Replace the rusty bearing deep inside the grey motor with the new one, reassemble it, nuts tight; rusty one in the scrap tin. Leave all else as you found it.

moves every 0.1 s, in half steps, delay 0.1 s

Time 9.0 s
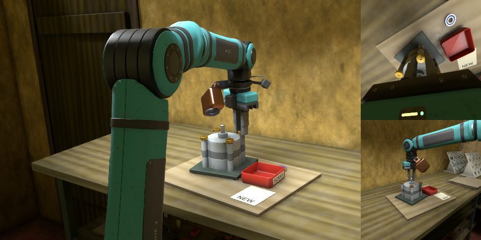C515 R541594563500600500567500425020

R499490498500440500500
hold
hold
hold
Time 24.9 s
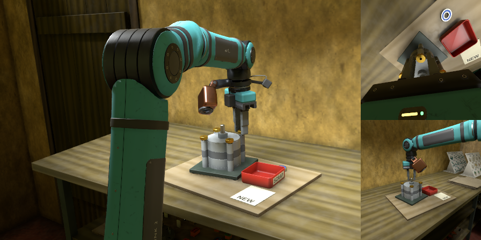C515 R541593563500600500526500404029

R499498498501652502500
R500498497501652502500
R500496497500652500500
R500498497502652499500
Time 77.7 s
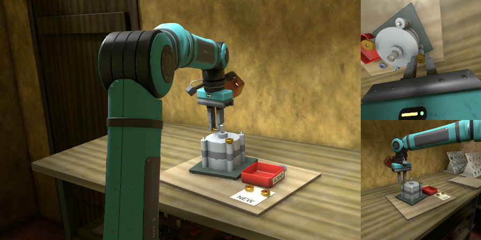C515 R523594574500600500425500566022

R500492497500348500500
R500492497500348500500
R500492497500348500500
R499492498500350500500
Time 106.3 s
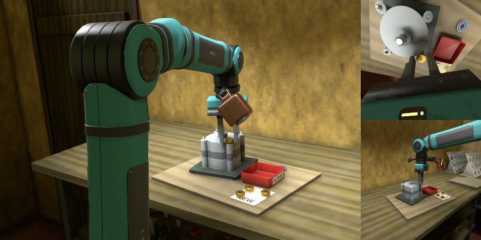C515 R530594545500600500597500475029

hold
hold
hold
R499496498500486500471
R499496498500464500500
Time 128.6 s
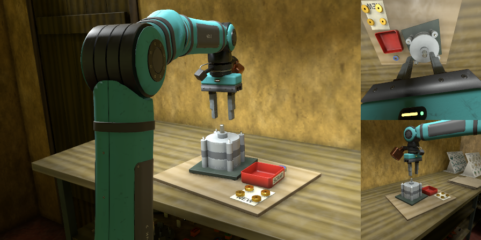C515 R527580558500600499416501554044

hold
hold
hold
hold
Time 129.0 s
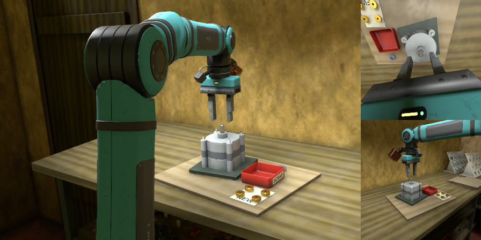C515 R527582560500600500416500554044

R499506498
R499516498
R499530498
R500542497
R500550497
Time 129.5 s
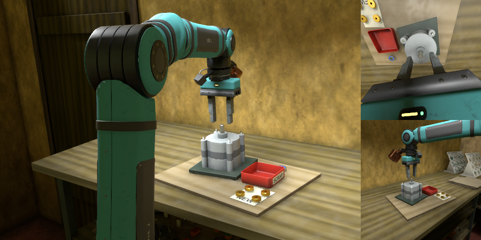C515 R527585560500600500416500554044

R500552497
R499544498
R499532498
hold
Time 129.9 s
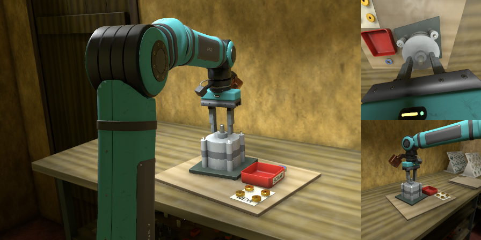C515 R527592560500600500416500554044

hold
R500500497
hold
hold
R500498497500498500460
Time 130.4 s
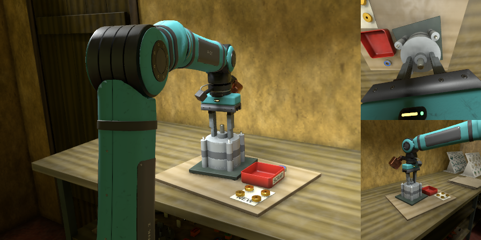C515 R527595560500600500416500554044

R500498497500498500460
R499498498500500500460
R499498498502500499490
R499494498502500499490
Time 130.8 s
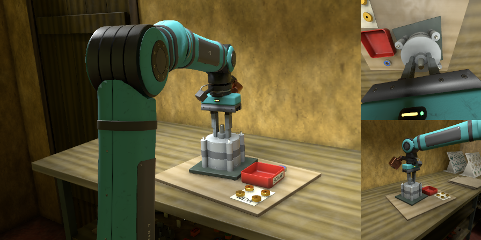C515 R527595560500600500415500553029

R499488498500500500490
R500476497
R500460497
R500442497
R500428497
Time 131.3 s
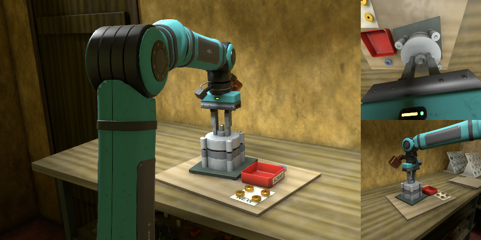C515 R527592560500600500415500553029

R500412500
R500402497
R479410503
R440432510
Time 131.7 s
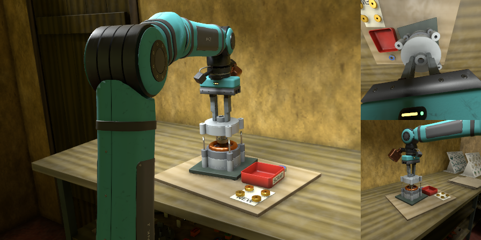C515 R527580560500600500415500553029

R399458519
R369478524
R356492527
R352504528
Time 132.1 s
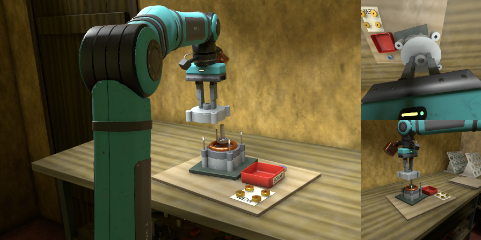C515 R514572562500600500415500553029

R352516528
R353528530
R359544527
R366560526
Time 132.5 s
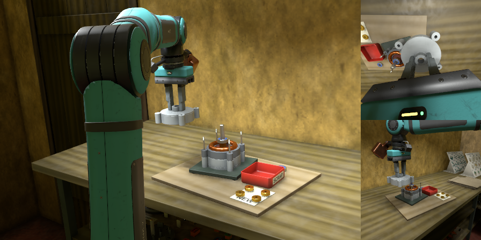C515 R488575568500600500415501553029

R379580523
R392598519
R412612515
R435620511
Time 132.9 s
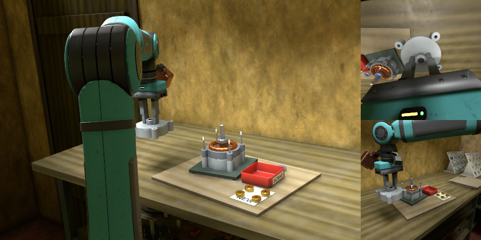C515 R471585572500600500415500553029

R457616506
R476604503
R486582499
R493560498
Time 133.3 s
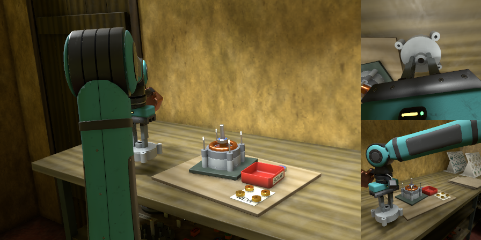C515 R462606574500600500415500553029

R497542497
R500526497
R502516499
hold
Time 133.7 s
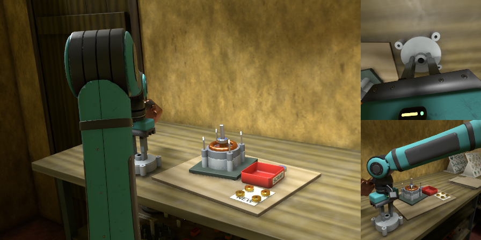C515 R461613573500600500415500553029

hold
hold
R500496497
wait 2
R500496497500500500515
hold
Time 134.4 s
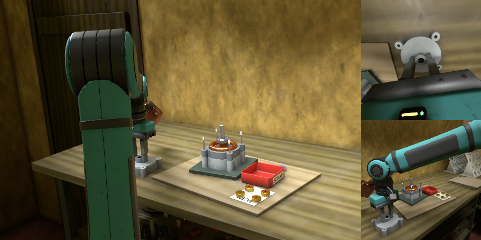C515 R461614574500600500415500553029

hold
hold
R500486497
R502466499
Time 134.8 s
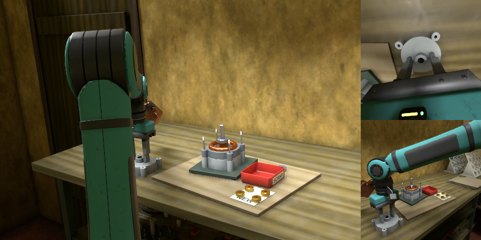C515 R461614574500600500415500553044

R507436496
R516406494
R533384490
R553376485
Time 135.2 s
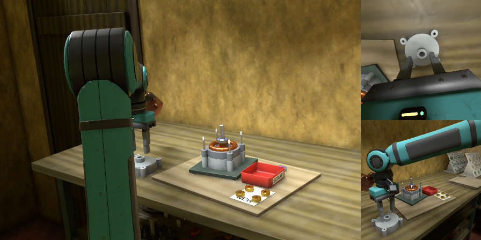C515 R463604573500600500415500553044

R576382481502500499484
R598396478
R615416474
R628434471500500500500
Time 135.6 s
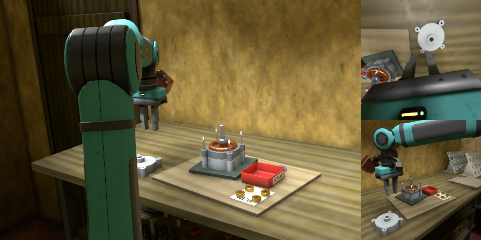C515 R477585570500600500415500553028

R637450468
R641464467
R644476467
R646486466
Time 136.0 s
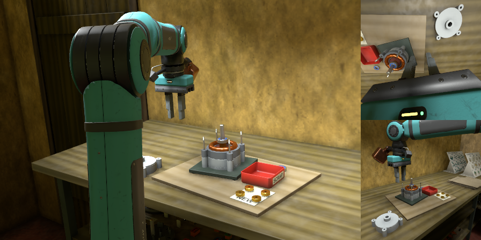C515 R499579566499600500415499553028

R641494467
R633502469
R610510474
R581516480
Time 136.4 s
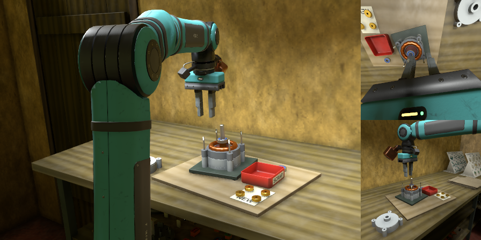C515 R520579561499600500415499553028

R550518488
R526514493
R510510496
hold
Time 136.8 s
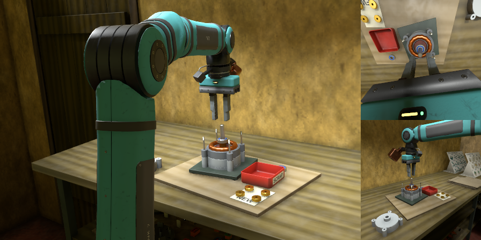C515 R526582560500600500415500553028

R500500497
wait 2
R500504497
R500514497
R500532497
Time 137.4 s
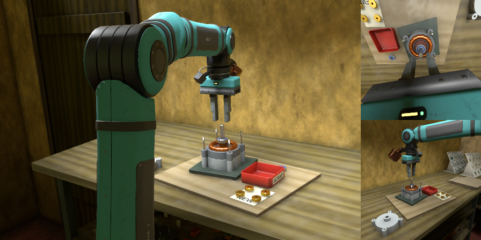C515 R527582560500600500415500553028

R500546497
R500558497
R500558497
R500548497
